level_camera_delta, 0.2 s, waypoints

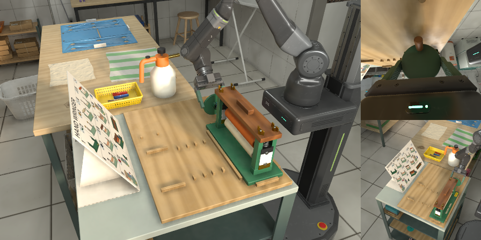R 126 661 1073, 24 64 -72, 95 1 33, 97. Base. Camera 741, -1 57 82, 100 2 0

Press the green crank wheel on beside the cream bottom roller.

R502500495500500499490 B500500500
